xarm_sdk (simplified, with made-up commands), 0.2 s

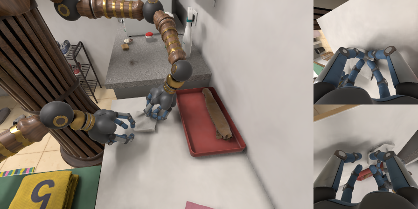R 571 -172 878, 40 45 -80, 43 67 60, 40, tips 0 -30 179, 29 0 179, 0 30 179, -29 0 179. L 627 -20 844, -44 -16 -88, 43 83 -36, 22, tips 0 23 174, 18 0 172, 0 -18 173, -19 0 173. Base. Camera 834 -444 1419, -26 62 -74, 94 33 -5
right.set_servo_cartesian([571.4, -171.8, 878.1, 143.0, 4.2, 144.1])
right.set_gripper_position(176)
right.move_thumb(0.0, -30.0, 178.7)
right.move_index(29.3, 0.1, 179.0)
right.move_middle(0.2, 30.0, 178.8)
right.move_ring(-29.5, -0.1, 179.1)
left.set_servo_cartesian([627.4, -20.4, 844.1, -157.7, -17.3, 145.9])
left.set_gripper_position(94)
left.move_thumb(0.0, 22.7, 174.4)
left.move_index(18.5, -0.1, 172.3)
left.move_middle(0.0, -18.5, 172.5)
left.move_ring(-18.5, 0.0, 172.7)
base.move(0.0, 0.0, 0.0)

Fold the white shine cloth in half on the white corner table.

right.set_servo_cartesian([571.4, -171.9, 878.6, 143.0, 4.2, 144.0])
right.set_gripper_position(179)
right.move_thumb(0.0, -30.9, 179.3)
right.move_index(29.5, 0.1, 178.9)
right.move_middle(0.2, 30.1, 178.7)
right.move_ring(-29.3, -0.1, 179.1)
left.set_servo_cartesian([627.7, -18.8, 843.6, -157.6, -17.3, 145.9])
left.set_gripper_position(0)
left.move_thumb(0.0, 12.3, 169.4)
left.move_index(4.1, -0.1, 164.8)
left.move_middle(0.0, -4.4, 165.3)
left.move_ring(-4.6, 0.0, 165.1)
